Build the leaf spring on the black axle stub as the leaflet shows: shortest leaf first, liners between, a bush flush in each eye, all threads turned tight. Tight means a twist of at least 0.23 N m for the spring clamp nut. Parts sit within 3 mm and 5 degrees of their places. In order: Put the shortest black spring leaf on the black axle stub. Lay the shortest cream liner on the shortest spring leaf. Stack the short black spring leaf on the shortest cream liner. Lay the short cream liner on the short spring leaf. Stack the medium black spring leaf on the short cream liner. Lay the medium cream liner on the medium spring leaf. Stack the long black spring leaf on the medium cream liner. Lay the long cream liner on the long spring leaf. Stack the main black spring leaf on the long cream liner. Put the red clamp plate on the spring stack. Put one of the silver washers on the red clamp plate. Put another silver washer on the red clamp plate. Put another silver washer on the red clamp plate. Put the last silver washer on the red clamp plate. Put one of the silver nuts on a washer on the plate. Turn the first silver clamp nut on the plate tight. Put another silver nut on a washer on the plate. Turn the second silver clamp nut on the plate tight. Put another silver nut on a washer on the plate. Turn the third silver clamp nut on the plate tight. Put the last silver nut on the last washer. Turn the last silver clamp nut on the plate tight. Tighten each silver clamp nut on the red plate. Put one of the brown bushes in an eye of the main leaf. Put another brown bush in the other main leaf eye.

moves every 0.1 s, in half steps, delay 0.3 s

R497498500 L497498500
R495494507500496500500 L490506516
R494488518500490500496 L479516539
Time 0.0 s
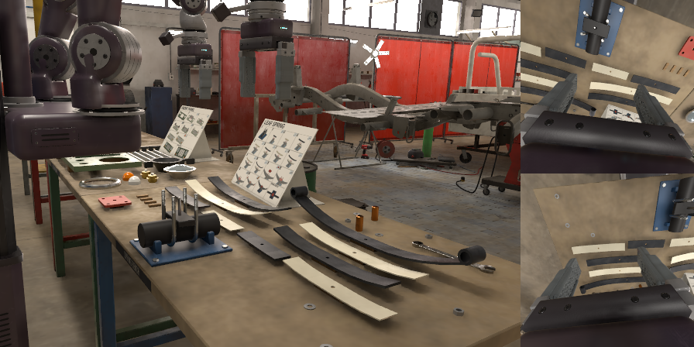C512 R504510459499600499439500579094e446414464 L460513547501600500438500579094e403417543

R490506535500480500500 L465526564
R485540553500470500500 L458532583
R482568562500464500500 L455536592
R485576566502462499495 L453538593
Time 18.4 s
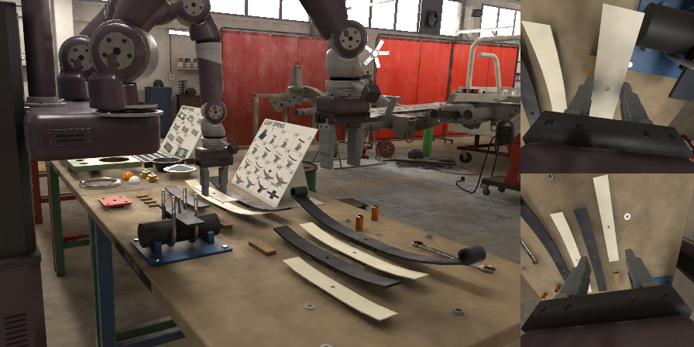C512 R541542464500600500415500447058e493433462 L470577559501600501415501447044e453450553

L447480398
Re500502500 L449492401e493490411
L459504419e496502425
Re500504500 L473508441500502500500e497508444
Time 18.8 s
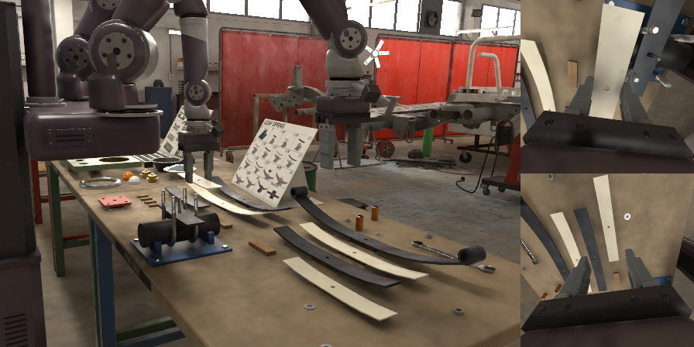C512 R541542464500600500415500447058e493433462 L460567540501600500415501447044e448441538

L487506469
L492502491
hold
hold
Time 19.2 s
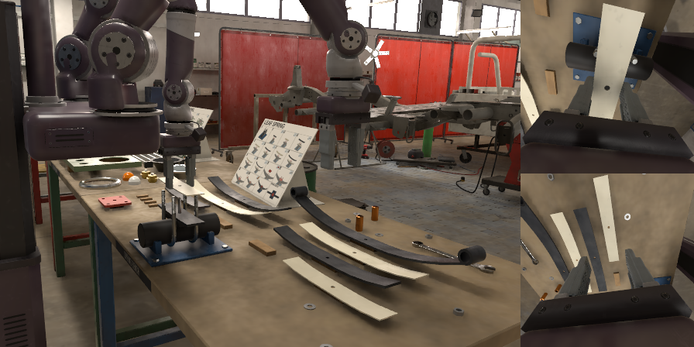C512 R541542464500600500415500447058e493433462 L453568524501600500415501448044e448442525

L503506500500498500500
L504514499499496498500
L503520500
L498522501
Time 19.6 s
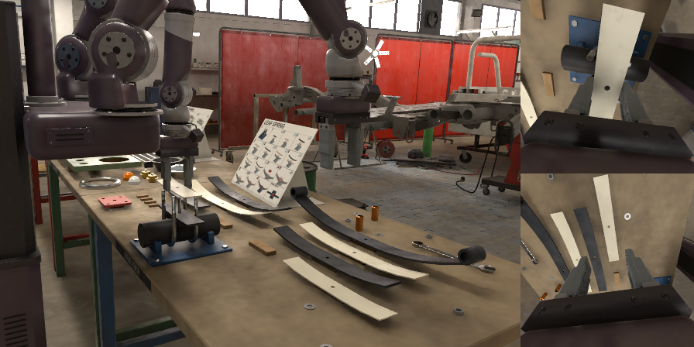C512 R541542464501600500415501447058e493433462 L453568524501600500415501448044e448442525

L497526503
L497526500
L497534500
L496542501
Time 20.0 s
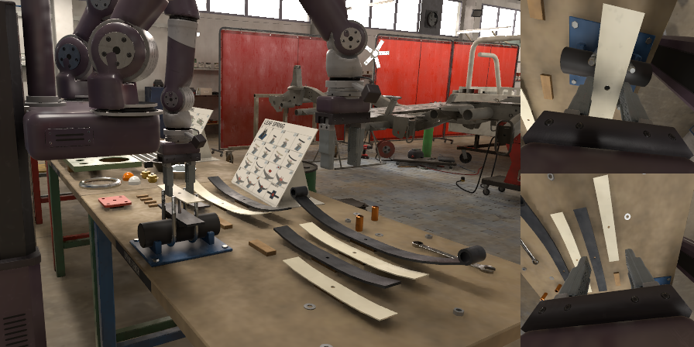C512 R541542464501600500415501447058e493433462 L454573524501600500416500447044e451447525

L498540501
L497530500
L496516501
L496504501
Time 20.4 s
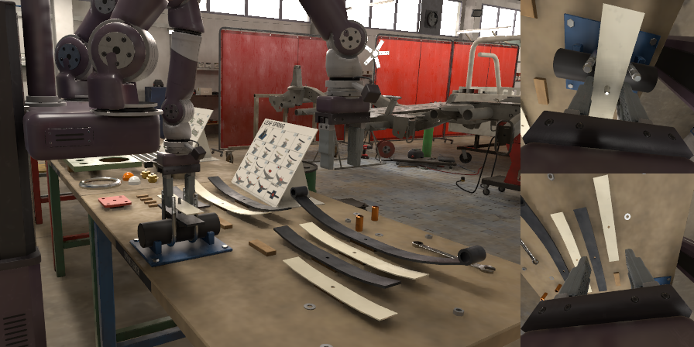C512 R541542464501600500415501447058e493433462 L454581524501600499416500446044e455455524

hold
hold
L497502500500500500514
hold
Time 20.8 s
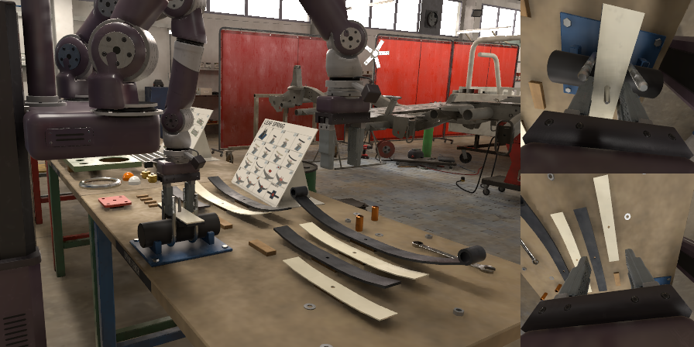C512 R541542464501600500415501447058e493433462 L454584524502600500415501447044e456457523

L498500501
hold
L498492501
L497470500
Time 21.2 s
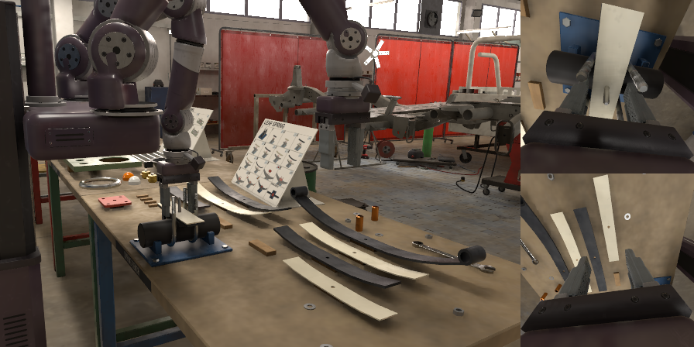C512 R541542464500600500415501447058e493433462 L454584524501600500415501447058e456458523

L498442501
L498416504
L500406516
L506436550
